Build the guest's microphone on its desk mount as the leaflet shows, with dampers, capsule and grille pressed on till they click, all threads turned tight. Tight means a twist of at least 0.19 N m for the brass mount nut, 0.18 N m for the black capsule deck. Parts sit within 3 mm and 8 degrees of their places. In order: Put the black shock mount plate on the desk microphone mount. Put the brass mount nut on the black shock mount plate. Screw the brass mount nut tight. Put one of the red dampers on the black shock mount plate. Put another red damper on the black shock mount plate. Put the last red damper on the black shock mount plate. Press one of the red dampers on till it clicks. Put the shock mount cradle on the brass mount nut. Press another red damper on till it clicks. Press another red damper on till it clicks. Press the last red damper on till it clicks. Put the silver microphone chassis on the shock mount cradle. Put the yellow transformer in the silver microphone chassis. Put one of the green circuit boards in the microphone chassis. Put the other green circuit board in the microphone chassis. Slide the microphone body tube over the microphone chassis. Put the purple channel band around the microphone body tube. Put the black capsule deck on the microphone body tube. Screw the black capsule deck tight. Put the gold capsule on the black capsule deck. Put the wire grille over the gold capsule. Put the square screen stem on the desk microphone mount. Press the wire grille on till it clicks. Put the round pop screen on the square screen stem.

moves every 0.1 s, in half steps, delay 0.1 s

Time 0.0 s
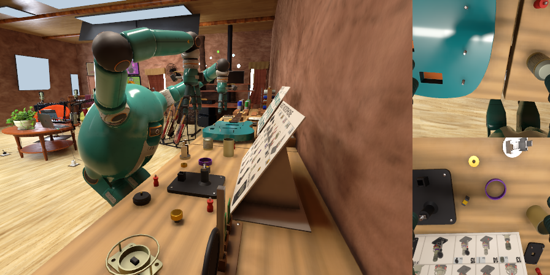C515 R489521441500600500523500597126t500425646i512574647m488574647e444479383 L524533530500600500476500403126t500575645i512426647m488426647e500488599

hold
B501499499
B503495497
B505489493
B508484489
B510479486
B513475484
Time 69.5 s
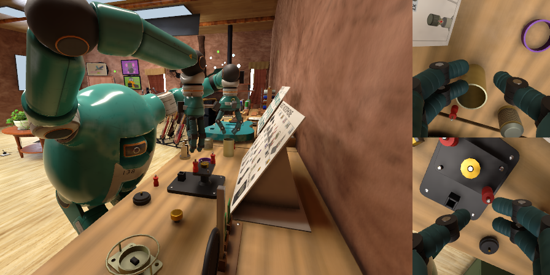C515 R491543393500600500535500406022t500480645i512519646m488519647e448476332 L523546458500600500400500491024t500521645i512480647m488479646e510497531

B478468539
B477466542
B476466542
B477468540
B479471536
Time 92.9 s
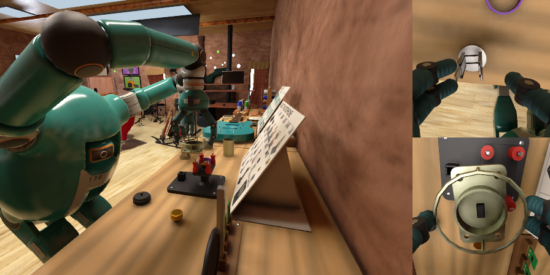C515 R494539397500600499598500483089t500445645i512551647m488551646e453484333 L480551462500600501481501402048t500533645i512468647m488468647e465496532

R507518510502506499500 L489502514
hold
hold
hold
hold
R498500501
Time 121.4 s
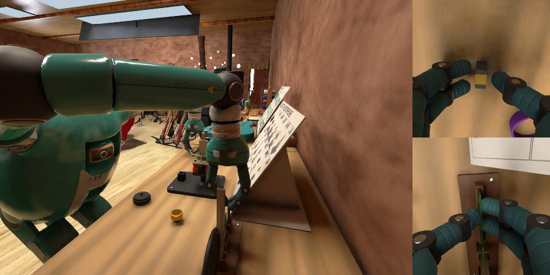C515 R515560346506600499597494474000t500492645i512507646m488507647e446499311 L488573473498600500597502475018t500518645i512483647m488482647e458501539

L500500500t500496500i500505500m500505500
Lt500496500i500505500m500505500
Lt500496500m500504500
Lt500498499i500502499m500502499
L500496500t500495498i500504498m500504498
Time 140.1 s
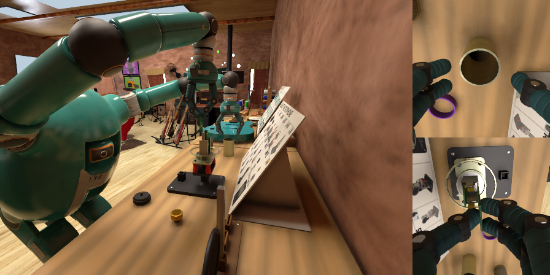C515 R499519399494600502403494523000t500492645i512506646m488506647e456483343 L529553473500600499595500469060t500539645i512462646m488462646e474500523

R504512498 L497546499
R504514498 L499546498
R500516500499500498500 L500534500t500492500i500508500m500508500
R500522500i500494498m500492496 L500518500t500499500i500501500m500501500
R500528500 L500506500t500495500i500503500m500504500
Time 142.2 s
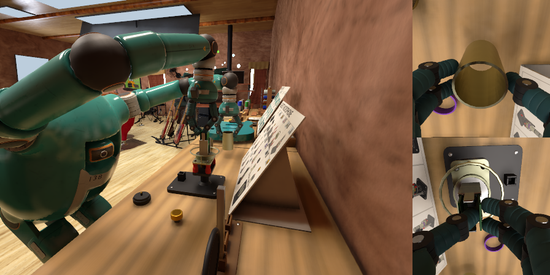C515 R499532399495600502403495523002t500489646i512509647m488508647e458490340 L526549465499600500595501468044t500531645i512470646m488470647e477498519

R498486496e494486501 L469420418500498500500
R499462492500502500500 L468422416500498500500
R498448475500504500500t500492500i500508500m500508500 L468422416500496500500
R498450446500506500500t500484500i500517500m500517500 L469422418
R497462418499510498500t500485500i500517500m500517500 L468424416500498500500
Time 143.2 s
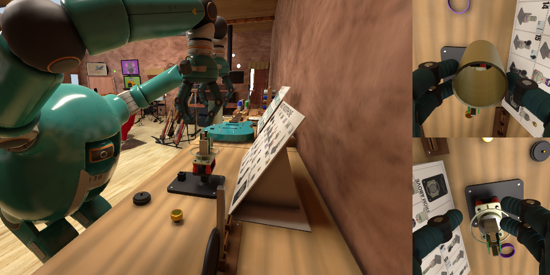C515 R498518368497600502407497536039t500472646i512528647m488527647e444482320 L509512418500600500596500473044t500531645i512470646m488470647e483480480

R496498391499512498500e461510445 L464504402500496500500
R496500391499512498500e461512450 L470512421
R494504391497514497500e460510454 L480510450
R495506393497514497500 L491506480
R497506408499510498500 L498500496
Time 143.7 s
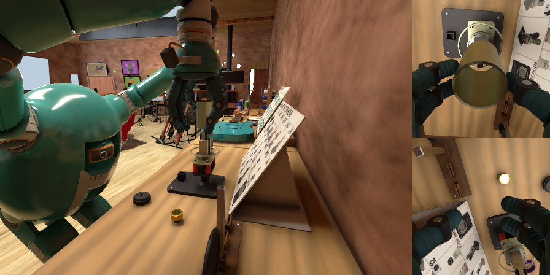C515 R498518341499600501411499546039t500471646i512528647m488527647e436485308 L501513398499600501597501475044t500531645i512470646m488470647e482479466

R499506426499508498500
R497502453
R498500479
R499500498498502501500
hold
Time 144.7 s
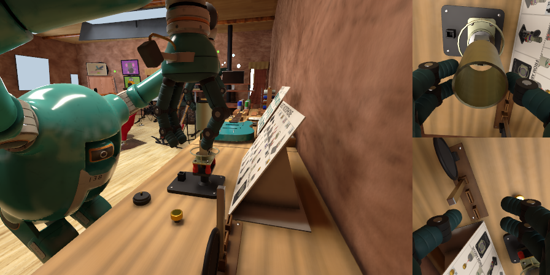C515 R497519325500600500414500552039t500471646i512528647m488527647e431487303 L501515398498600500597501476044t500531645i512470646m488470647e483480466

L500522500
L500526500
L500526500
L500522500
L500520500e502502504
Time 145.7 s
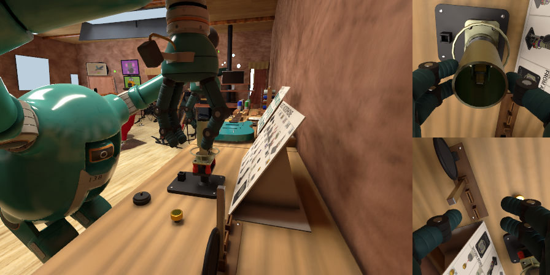C515 R497519325500600500414500552039t500471646i512528647m488527647e431487303 L501529398498600500597501476044t500531645i512470646m488470647e486486470

L500530500
L500514500
hold
hold
Lt500495499i500503499m500504499
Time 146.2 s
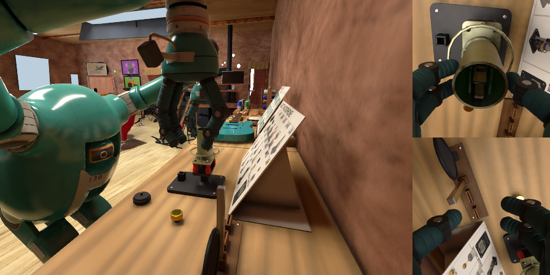C515 R497519325500600500414500552039t500471646i512528647m488527647e431487303 L501534398498600500597501476044t500531645i512470646m488470647e487487470

Lt500499500i500501500m500501500
Lt500502500i500498500m500498500
Lt500503500i500497500m500497500
Lt500504500i500496500m500496500
Lt500505500i500495500m500495500
hold
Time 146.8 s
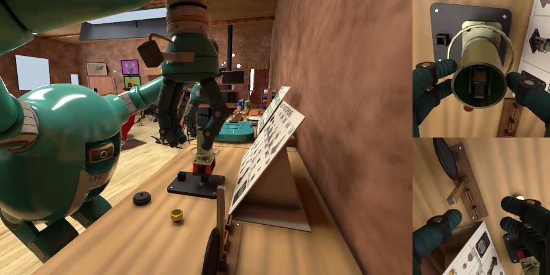C515 R497519325500600500414500552039t500471646i512528647m488527647e431487303 L501534398498600500597502476051t500535645i512467647m488466647e487487470

Lt500502500
Li500499500m500499500
hold
L500486500
L499458503
L500450524500502500500t500505500i500495500m500495500
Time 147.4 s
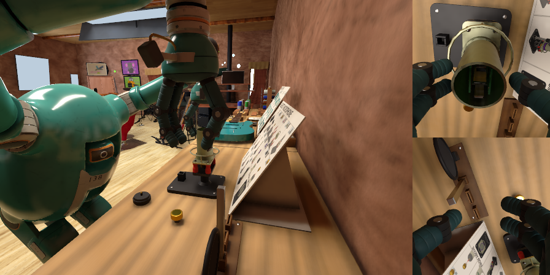C515 R497519325500600500414500552039t500471646i512528647m488527647e431487303 L502533399498600500597502476056t500537645i512464647m488464647e486487470

L501468556500504500500
L503500586500506500500
L502526604500506500500
L502548604500506500500t500501500
L500566596500506500500e490528598
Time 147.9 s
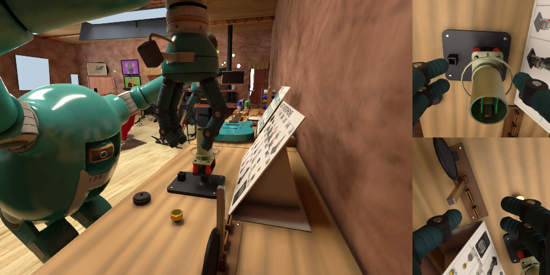C515 R497519325500600500414500552039t500471646i512528647m488527647e431487303 L501530418499600499596501472065t500542645i512459646m488459647e485488492

L500580585502506499500
L500590576502506499500
L502594569500506500500
L502596569500504500500
L500584561500504500500
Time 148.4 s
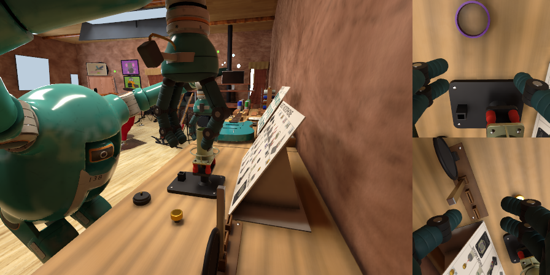C515 R497519325500600500414500552039t500471646i512528647m488527647e431487303 L501553439500600500594500467066t500542645i512459646m488459647e481498513

L499568548
L500542530
L501518513e495502509
L501504502e499494498
hold
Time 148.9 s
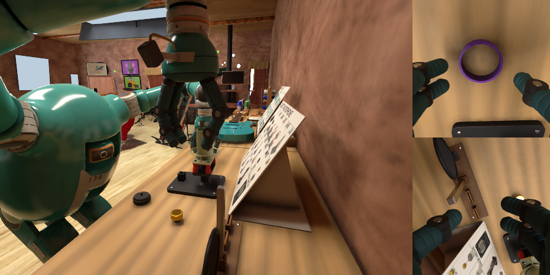C515 R497519325500600500414500552039t500471646i512528647m488527647e431487303 L501565448500600499594500465066t500542645i512459646m488459647e478502519

hold
L500522500502502499500
L500544500
L500550500
L500540500t500496500i500504500m500504500
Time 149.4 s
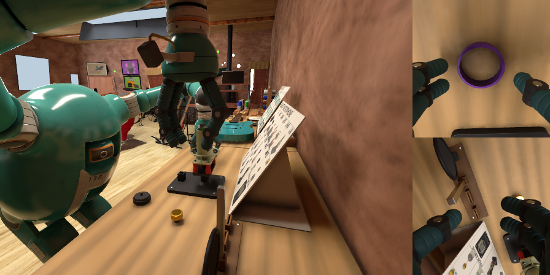C515 R497519325500600500414500552039t500471646i512528647m488527647e431487303 L501571448500600501593500465066t500542645i512459646m488459647e479504518

L500524500t500488500i500512500m500512500
L498510501t500497500i500502500m500502500
L500504500t500498500i500502500m500502500
Lt500499500i500501500m500501500
Lt500494499i500505499m500505499
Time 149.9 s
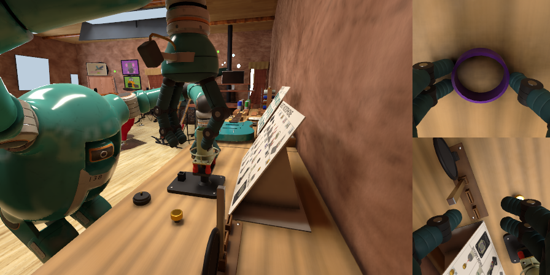C515 R497519325500600500414500552039t500471646i512528647m488527647e431487303 L501576448500600500594500465056t500537646i512464647m488464647e480506518

Lt500491499i500507499m500508499
Lt500490498i500507499m500508499
L499494498
L499468494i500507499m500508499
L501438487
L500414465500498500500e506464473
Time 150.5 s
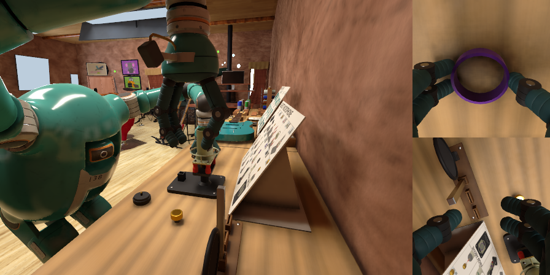C515 R497519325500600500414500552039t500471646i512528647m488527647e431487303 L501573448500600500594500465051t500534645i512466646m488466647e480505518

L498404444e515458450
L498398431500496500500e520458435
L499398428e517456429
L499398426500496500500
L500396426500496500500
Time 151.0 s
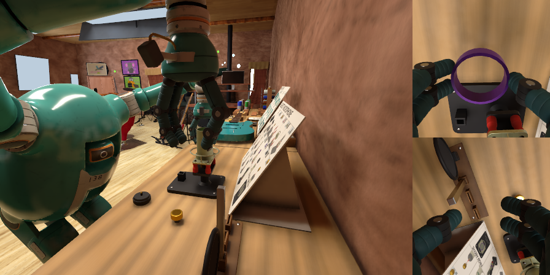C515 R497519325500600500414500552039t500471646i512528647m488527647e431487303 L501546432500600500594500467051t500534645i512466646m488466647e484492501

L500396424500496500500
L499402422500496500500
L500426409500494500500
L499456398500494500500
L499494413500496500500
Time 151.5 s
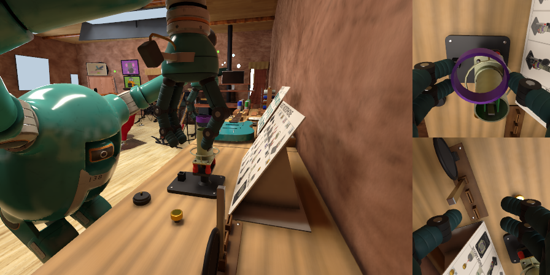C515 R497519325500600500414500552039t500471646i512528647m488527647e431487303 L501522409499600500596501471051t500534645i512466646m488466647e484482475

L500520441499496498500e497500449
L501522473
L499508492
R500500500
hold
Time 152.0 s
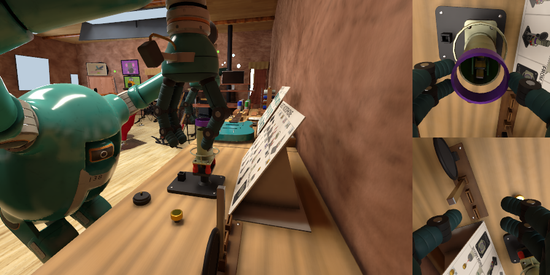C515 R497519325500600500414500552039t500471646i512528647m488527647e431487303 L501524398500600500596500473051t500534645i512466646m488466647e484483468

L501502502
L499508503498500494500
L494516502497500488500
L494518502498500490500
L498518501
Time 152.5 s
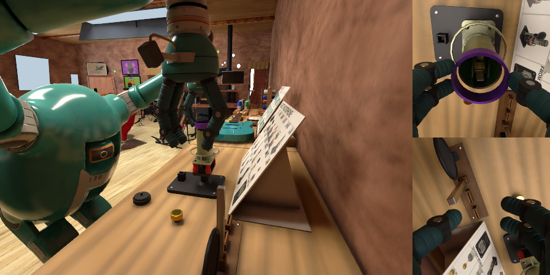C515 R497519325500600500414500552039t500471646i512528647m488527647e431487303 L500527399506600499596494473051t500534645i512466646m488466647e485483471

L502520499499500503500
L502524499501500506500
L502532499502500510500
L504540498504500509500
L502548499502500506500
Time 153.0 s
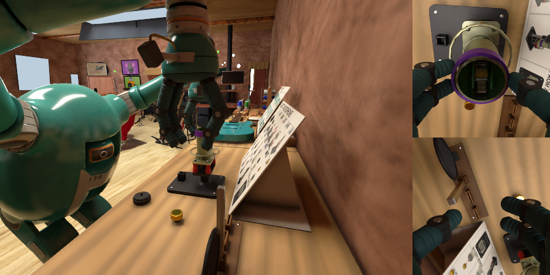C515 R497519325500600500414500552039t500471646i512528647m488527647e431487303 L501534398500600500596500474051t500534645i512466646m488466647e487487470

L500552500
L500552500
L500546500
L500528500
hold
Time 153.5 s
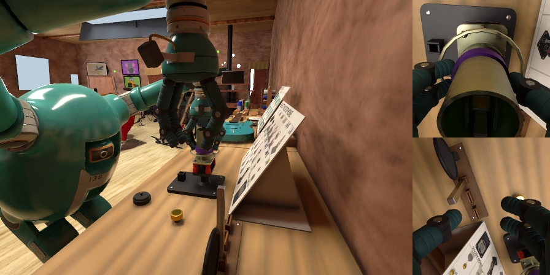C515 R497519325500600500414500552039t500471646i512528647m488527647e431487303 L501546398499600501596501474051t500534645i512466646m488466647e489492471

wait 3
Lt500493499i500505499m500506499
Lt500498500i500502500m500502500
Lt500501500i500499500m500499500
Lt500502500i500498500m500498500
Lt500502500i500497500m500497500
Li500498500m500498500
L500496500m500499500
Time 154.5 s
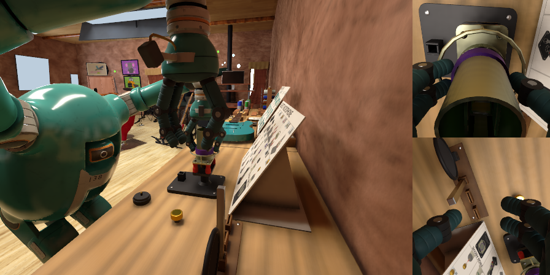C515 R497519325500600500414500552039t500471646i512528647m488527647e431487303 L501546398499600500596501474056t500537645i512464646m488463647e489493471

L500468500
L500434500
L499414498
L496414491t500502500i500498500m500498500
L481444460500494500500
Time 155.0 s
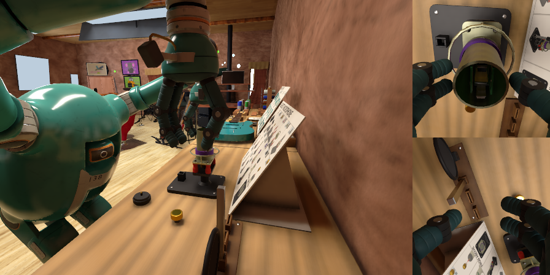C515 R497519325500600500414500552039t500471646i512528647m488527647e431487303 L501532398499600500596501474057t500537646i512464646m488463647e487488470

L463484429500488500500e479478433
L445526419500484500500e484494433
L434552428500482500500
L423574453500482500500
L415580476500484500500
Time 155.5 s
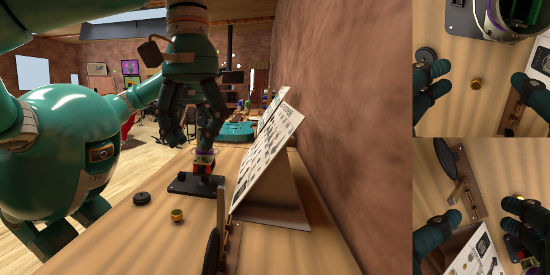C515 R497519325500600500414500552039t500471646i512528647m488527647e431487303 L486537380499600501599501487060t500539646i512462646m488462647e483485454

L413582490500484500500
L414582492500484500500
L414582492500484500500
L416578493498484501500
L430566494498486501500
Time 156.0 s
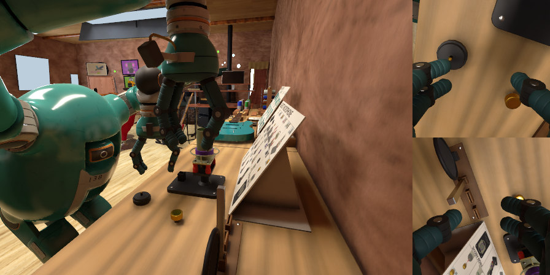C515 R497519325500600500414500552039t500471646i512528647m488527647e431487303 L465557378500600501600500501060t500539646i512462646m488462647e483489450

L448548496500490500500
L473526499
hold
hold
hold
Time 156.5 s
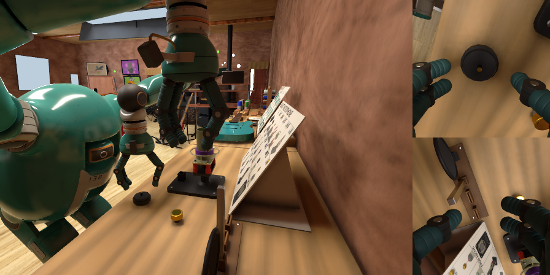C515 R497519325500600500414500552039t500471646i512528647m488527647e431487303 L456565377500600501600500507060t500539646i512462646m488461647e482492444

L499522498
L497544497498502501500
L497552499
L500544500t500496500i500504500m500504500
L500528500t500488500i500512500m500512500
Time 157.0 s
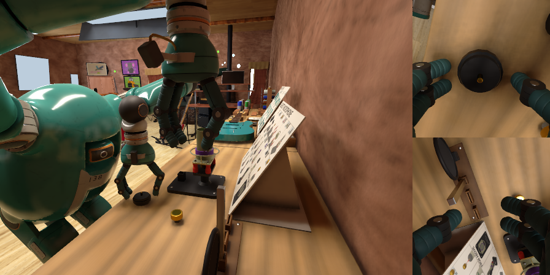C515 R497519325500600500414500552039t500471646i512528647m488527647e431487303 L456575377499600500600501506059t500539646i512462646m488462647e484497443

L500512500m500512500
Lt500497500i500502500m500503500
Lt500495498i500503499m500503499
Lt500491498i500506499m500505499
Lt500491498
Lt500491498i500507499m500507499
L500496500i500508499
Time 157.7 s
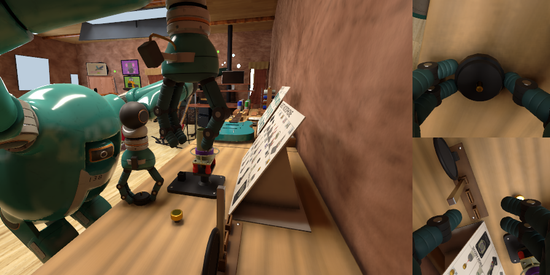C515 R497519325500600500414500552039t500471646i512528647m488527647e431487303 L456576377500600500600501506044t500531645i512469646m488469647e484498443

L503474501500496500500
L511446504500492500500
L524426511500480500500
L541416519500470500500e496448541
L552412525500460500500
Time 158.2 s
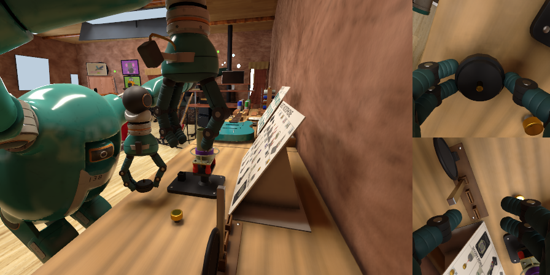C515 R497519325500600500414500552039t500471646i512528647m488527647e431487303 L461562379500600500598500519044t500531645i512470647m488470647e483490449

L558408527500454500500
L560408528500454500500
L560408528502454499500
L560408528503452501500
L562408528500452500500
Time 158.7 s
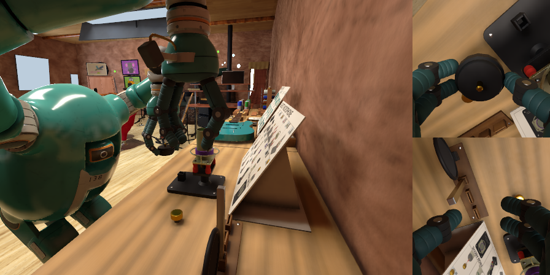C515 R497519325500600500414500552039t500471646i512528647m488527647e431487303 L475540386500600500584500555044t500531645i512470647m488470647e482481459

L566412530500450500500
L569422533500446500500
L580448537500438500500
L583476540502436499500
L566504530502450499500
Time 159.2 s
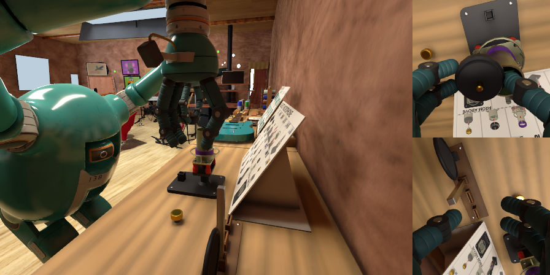C515 R497519325500600500414500552039t500471646i512528647m488527647e431487303 L496521396499600500540500592044t500531645i512470647m488470647e479474468

L541522519501470497500
L519520509499486498500
hold
hold
hold
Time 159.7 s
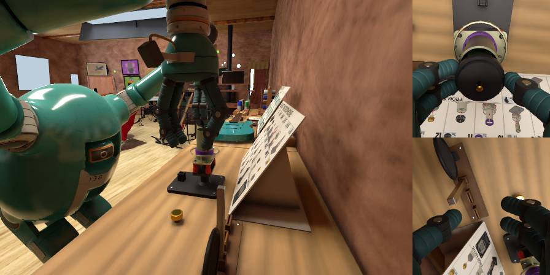C515 R497519325500600500414500552039t500471646i512528647m488527647e431487303 L501524399500600500527500596044t500531645i512470647m488470647e480475470

hold
hold
L499500498
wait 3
R493528518 L497510499501500502500
R484560539500502500500e489512485 L496518500499500503500
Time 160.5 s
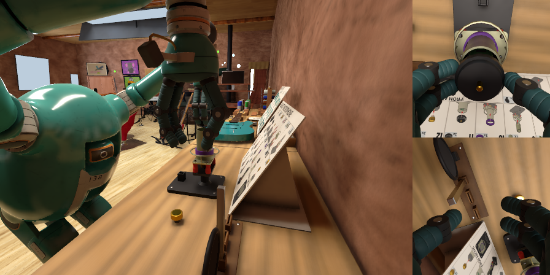C515 R497519325500600500415500552039t500471646i512528647m488527647e430488302 L501524399500600500527500596044t500531645i512470647m488470647e480475469

R478584555 L498520501
R475592563 L501514502
R475598568500502500500 L500512500
R474598566e507522495 L500508500
R475600568503502501500 L500506500
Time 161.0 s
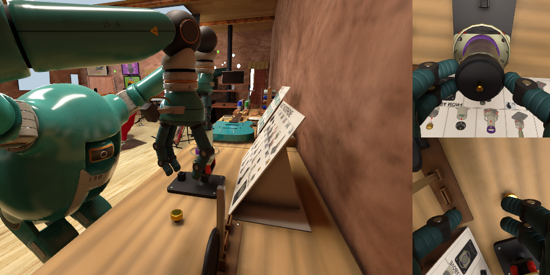C515 R492540339500600499415501553039t500471646i512528647m488527647e429493299 L501528399499600499527501596044t500531645i512470647m488470647e481477470

R475594563
R479578553502502499500
R484558539
R492530521
R497510508
